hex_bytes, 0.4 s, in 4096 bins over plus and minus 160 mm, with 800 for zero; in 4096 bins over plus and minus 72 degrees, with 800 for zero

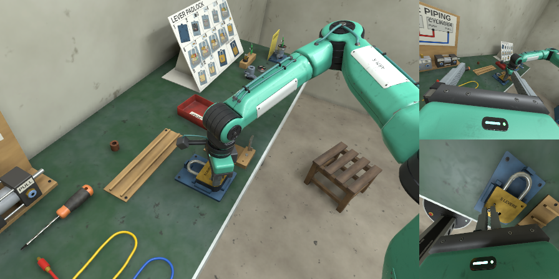R 61 627 485, 1 100 0, -22 0 98, 8. L -84 359 66, -22 7 97, 96 -15 23, 110. Base. Camera 675, 5 70 71, 100 -7 0

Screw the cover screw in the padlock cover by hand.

7FD7FD8038007FED0AFEE800800800800800800000800800800
